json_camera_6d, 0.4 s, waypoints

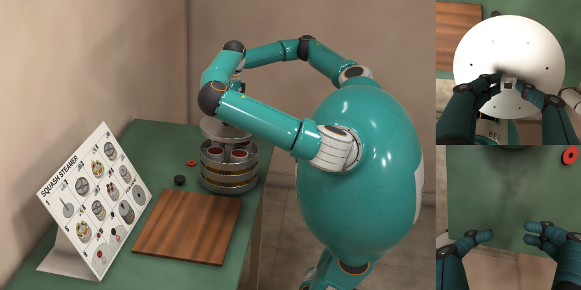R 40 -86 2176, -3 87 49, -100 2 -10, 45, tips 0 -32 130, 12 31 131, -12 31 131. L 41 -84 1891, -3 87 49, 20 -47 86, 20, tips 0 19 144, 12 -18 146, -12 -18 146. Base. Camera 1097, 2 -87 -49
{"right": {"position": [0.040, -0.086, 2.176], "rotation": [0.094, 0.488, -0.868, -0.995, 0.022, -0.096], "gripper": 0.045, "thumb": [0.000, -0.032, 0.130], "index": [0.012, 0.031, 0.131], "middle": [-0.012, 0.031, 0.131]}, "left": {"position": [0.041, -0.084, 1.891], "rotation": [-0.979, -0.126, 0.158, 0.199, -0.471, 0.860], "gripper": 0.020, "thumb": [0.000, 0.019, 0.144], "index": [0.012, -0.018, 0.146], "middle": [-0.012, -0.018, 0.146]}, "base": [0.000, 0.000, 0.000]}

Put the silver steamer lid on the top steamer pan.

{"right": {"position": [0.040, -0.086, 2.176], "rotation": [0.094, 0.488, -0.868, -0.995, 0.022, -0.096], "gripper": 0.046, "thumb": [0.000, -0.032, 0.130], "index": [0.012, 0.030, 0.131], "middle": [-0.012, 0.031, 0.131]}, "left": {"position": [0.042, -0.064, 1.904], "rotation": [-0.979, -0.126, 0.159, 0.200, -0.478, 0.855], "gripper": 0.005, "thumb": [0.000, -0.005, 0.133], "index": [0.012, 0.001, 0.138], "middle": [-0.012, 0.002, 0.138]}, "base": [0.000, 0.000, 0.000]}
